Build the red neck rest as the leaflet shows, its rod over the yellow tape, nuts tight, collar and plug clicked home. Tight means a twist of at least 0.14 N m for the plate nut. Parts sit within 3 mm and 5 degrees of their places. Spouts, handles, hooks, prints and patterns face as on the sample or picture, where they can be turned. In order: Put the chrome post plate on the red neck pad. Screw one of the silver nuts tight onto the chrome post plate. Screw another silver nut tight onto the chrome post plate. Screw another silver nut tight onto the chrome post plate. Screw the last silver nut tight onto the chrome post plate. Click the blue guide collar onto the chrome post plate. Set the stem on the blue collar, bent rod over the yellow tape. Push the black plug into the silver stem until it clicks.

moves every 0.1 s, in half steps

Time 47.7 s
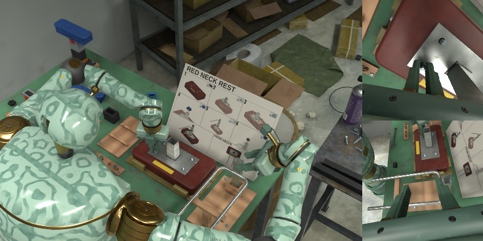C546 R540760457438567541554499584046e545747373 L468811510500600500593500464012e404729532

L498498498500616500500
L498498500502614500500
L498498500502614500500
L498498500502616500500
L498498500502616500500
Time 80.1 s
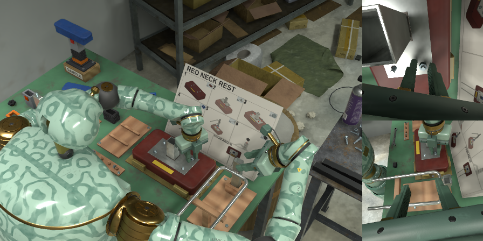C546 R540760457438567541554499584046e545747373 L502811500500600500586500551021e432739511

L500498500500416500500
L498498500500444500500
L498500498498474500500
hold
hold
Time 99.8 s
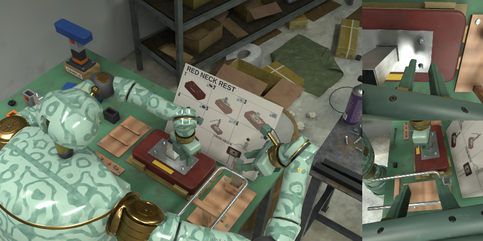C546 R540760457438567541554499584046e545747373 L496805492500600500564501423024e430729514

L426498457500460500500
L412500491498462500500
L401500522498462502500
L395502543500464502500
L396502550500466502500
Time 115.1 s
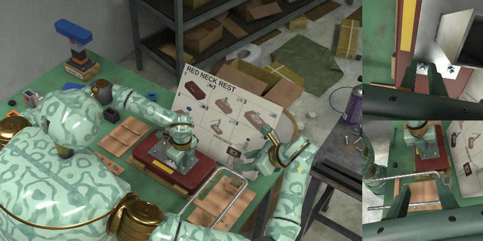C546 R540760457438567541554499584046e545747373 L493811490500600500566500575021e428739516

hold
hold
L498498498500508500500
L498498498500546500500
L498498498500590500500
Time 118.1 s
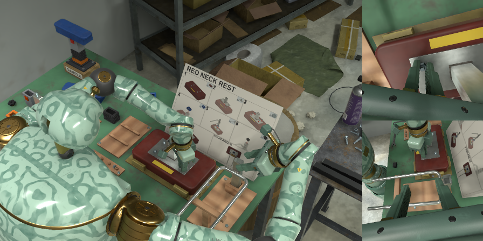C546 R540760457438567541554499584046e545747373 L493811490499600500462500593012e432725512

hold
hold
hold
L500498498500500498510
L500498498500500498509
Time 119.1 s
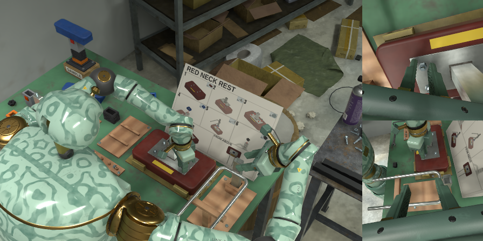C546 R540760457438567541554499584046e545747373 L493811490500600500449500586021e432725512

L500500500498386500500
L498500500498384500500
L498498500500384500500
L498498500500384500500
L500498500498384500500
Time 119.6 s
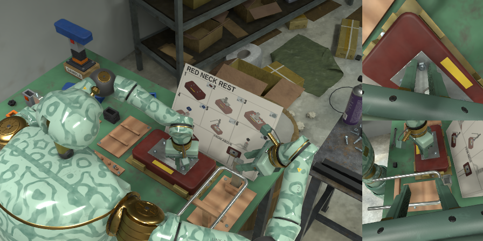C546 R540760457438567541554499584046e545747373 L493811490500600500400500500021e431726512

L500500500498384500500
L500500500500384500500
L498500500500384500500
L498498500500384500500
L498498500498386500500
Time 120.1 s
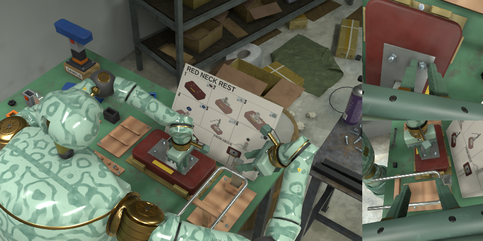C546 R540760457438567541554499584046e545747373 L493811490500600500450500413021e431728513

L500498498498386500500
L500500500500384500500e497518504
L500500500500384500500
L498500500500384500500
L498500500500384500500
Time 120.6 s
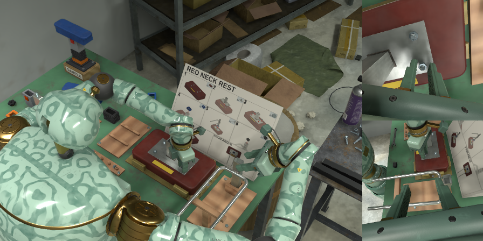C546 R540760457438567541554499584046e545747373 L494811490500600500540500408021e430732514

L498498500500384500500
L500498500498384500500
L500500500498386500500
L498500500500386500500
L498498500500384500500
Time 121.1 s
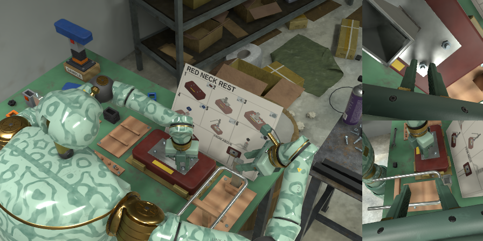C546 R540760457438567541554499584046e545747373 L493811490500600500600500499021e429735515

L498500498500384500500
L500500500498396502500
L500500500498416500500
L500498500500444500500
L498498500500474500500
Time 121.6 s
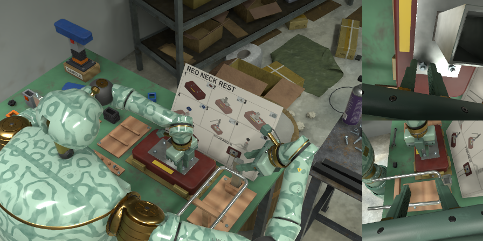C546 R540760457438567541554499584046e545747373 L494811490500600500571500570021e428739516

hold
L498500500500500500500
L500500500500500500479
hold
hold
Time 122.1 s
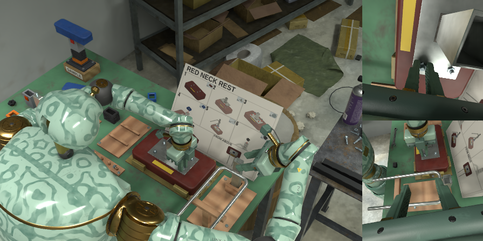C546 R540760457438567541554499584046e545747373 L493811490500600500566500575012e428739516

hold
L500498498500526500500
L500498498500570500500
L498498498500602500500
L498498498502614500500
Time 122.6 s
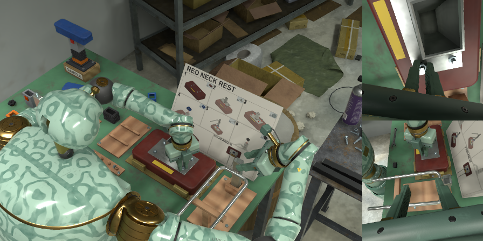C546 R540760457438567541554499584046e545747373 L494811490500600500595500531012e428737515

L498498498502616500500
L498498498500616500500
L498498498500616500500
L498498498500616498500
L498498498500616498500
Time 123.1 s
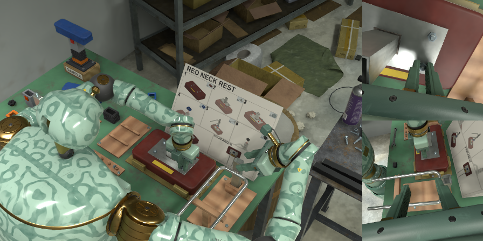C546 R540760457438567541554499584046e545747373 L494811490500600500575500434012e429733515

L496498497502616500500
L496498497502616500500
L496498497500614500500
L496498497500614500500
L496498497500616500500
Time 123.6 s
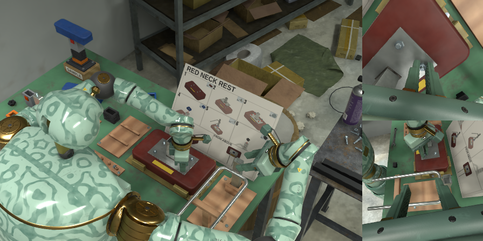C546 R540760457438567541554499584046e545747373 L494811490500600500491500400012e430730514

L496498497500616500500
L496498499502616500500
L496498499502616500500
L496498499500616500500
L498498500500616500500
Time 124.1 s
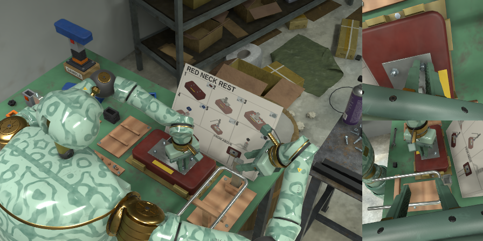C546 R540760457438567541554499584046e545747373 L494811490500600500405500468012e431727513

L498498500502614500500
L498498500502616498500
L498498500500616498500
L498498500500616500500
L498498500502616500500
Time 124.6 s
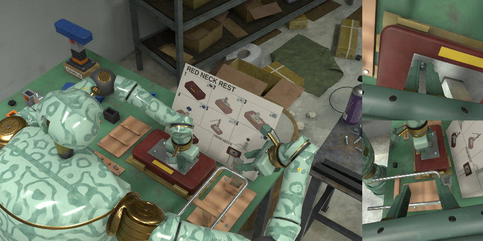C546 R540760457438567541554499584046e545747373 L493811490500600500418500557012e431725512

L500498500502604500500
L500496500500584500500
L500496498500556500500
L500496498500526500500
hold
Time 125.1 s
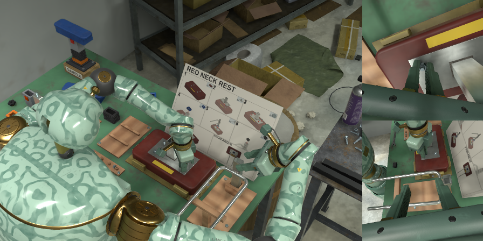C546 R540760457438567541554499584046e545747373 L493811490499600500469500595012e432725512

hold
L498496498500500500510
L498496498500500500509
L498498500
hold
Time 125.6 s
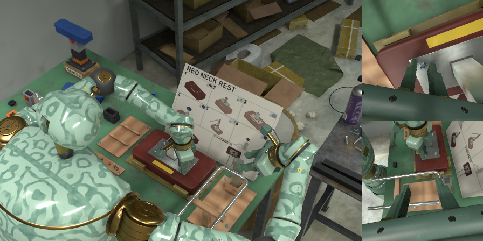C546 R540760457438567541554499584046e545747373 L493811490499600500469500595021e432724512

L500500500500492500500
L500500500500454500500
L498500500500412500500
L498498500500388500500
L498498500500384500500
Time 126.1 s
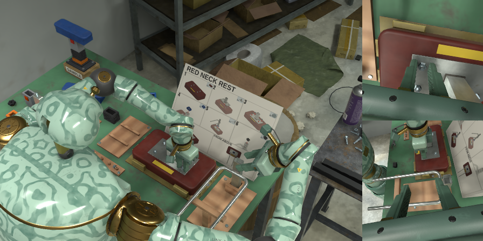C546 R540760457438567541554499584046e545747373 L493811490499600500419499558021e432725512

L500498500500384500500
L500500500500384500500
L500500500500384500500
L498500500498386498500
L498498500498386498500
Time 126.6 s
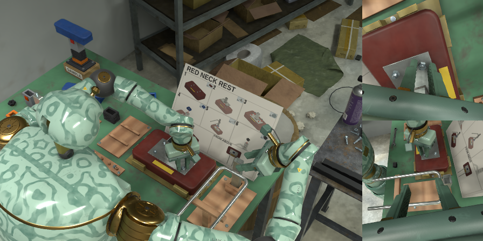C546 R540760457438567541554499584046e545747373 L493811490500600500409500459021e431726513

L498498500500384500500
L500500498500384502500
L500500498500384500500
L500498500500384500500
L498498500500384500500e493516507
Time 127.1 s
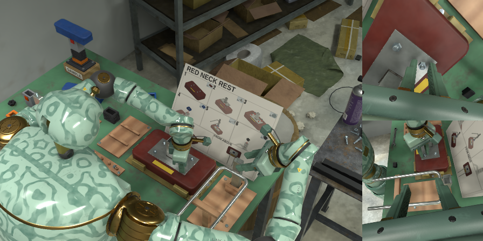C546 R540760457438567541554499584046e545747373 L494811490499600500490500401021e431728513

L498500500500384500500
L498500500500384500500
L500498500500386500500
L500498500498386500500
L498500500500384500500
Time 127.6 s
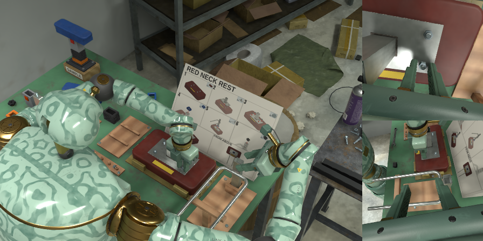C546 R540760457438567541554499584046e545747373 L494811490500600500580500440021e429732514

L498500500500384500500
L498500500500384500500
L500498500500384500500
L500498500500384500500
L500500500500388500500
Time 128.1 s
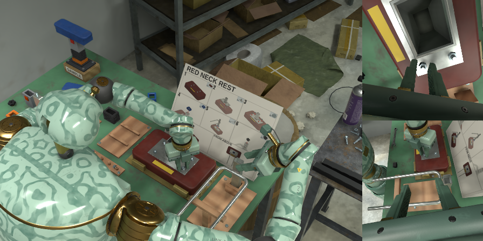C546 R540760457438567541554499584046e545747373 L494811490500600500592500540021e429736515

L498500500500406500500
L498500500498428500500
L498498500498460500500
L498498500500486500500
hold
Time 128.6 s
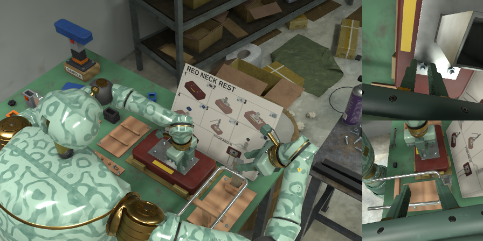C546 R540760457438567541554499584046e545747373 L493811490500600500566500575021e428739516

L500500498500500500479
hold
hold
hold
L498498500500508500500
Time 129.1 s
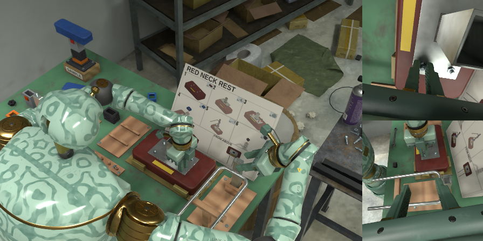C546 R540760457438567541554499584046e545747373 L494811490500600500567500575012e428739516

L498498500500548500500
L498498500500590500500
L498498498502610500500
L498498498502614500500
L498498498500616500500
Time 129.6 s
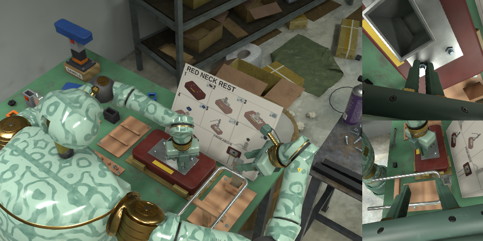C546 R540760457438567541554499584046e545747373 L494811490500600500600500501012e429735515

L498498498500616500500
L498498498500616498500
L496498497500616498500
L496498497502616500500
L496498497502616500500
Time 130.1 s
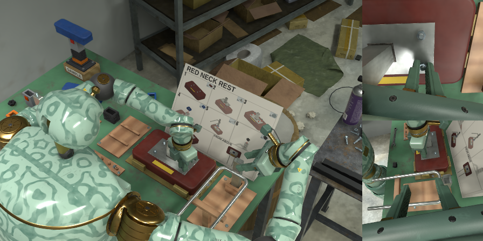C546 R540760457438567541554499584046e545747373 L494811490500600500551500414012e430732514

L496498497500616500500
L496498497500616500500
L496498499500614500500
L496498499502614500500
L496498499502616500500
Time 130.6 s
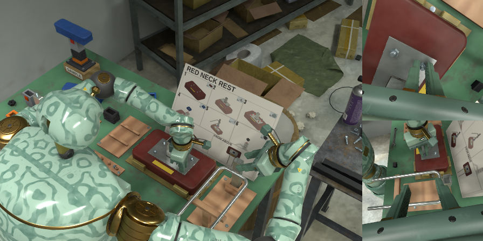C546 R540760457438567541554499584046e545747373 L494811490500600500451500413012e431729513

L496498499502616500500
L496498499502616500500
L496498499502616500500
L496498499502616500500
L498498500502616500500
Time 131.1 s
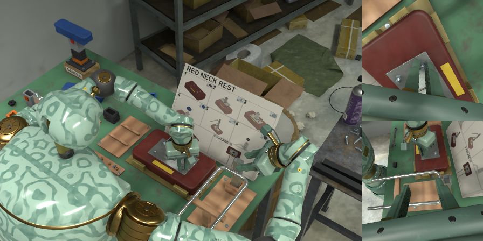C546 R540760457438567541554499584046e545747373 L494811490500600500401500488012e431726512

L498498500500616500500
L498498500500616500500
L498498500502614500500
L498498500502612498500
L498498500500596498500
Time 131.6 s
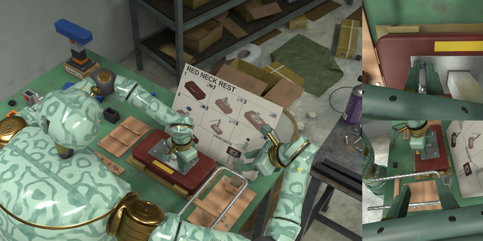C546 R540760457438567541554499584046e545747373 L493811490500600500446500584012e432725512

L498498500500572500500
L498498500500540500500
hold
hold
hold
L498498498500500500510
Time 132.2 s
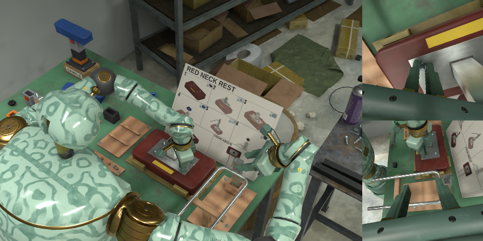C546 R540760457438567541554499584046e545747373 L493811490500600500469500595012e432724512

L500498498500500500509
hold
L500498500
L498498500500474500500
L498498500500430500500
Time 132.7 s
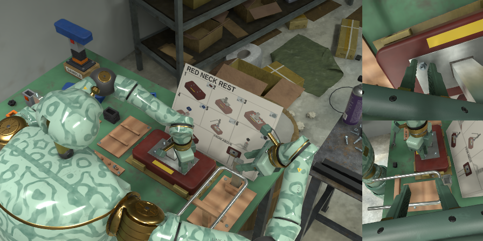C546 R540760457438567541554499584046e545747373 L494811490500600500467500594021e432724512

L498500500500398500500
L500500500500386500500
L500500500500384500500
L500498500498384500500
L498498500498386500500
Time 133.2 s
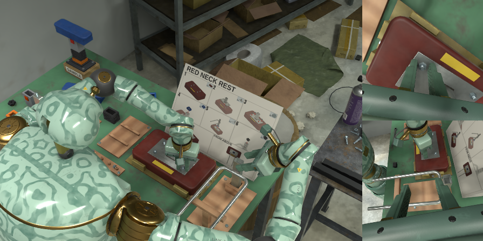C546 R540760457438567541554499584046e545747373 L494811490500600500405500530021e432726512

L498498500500384500500
L498500500500384500500
L500500500500384500500
L500500500500384500500
L498498500500384500500
